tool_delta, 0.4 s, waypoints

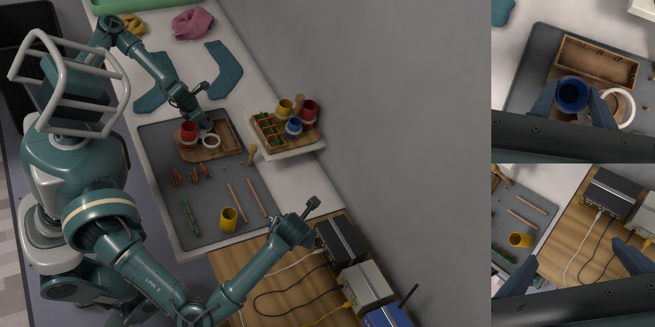R 249 1089 650, 19 86 47, 92 1 -40, 110. L -2 1284 1216, 46 86 24, 47 -1 -88, 45. Base. Camera 1369, 9 78 62, 99 -11 0

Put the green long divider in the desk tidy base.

R500500500 L502500497500500500510 B500500500
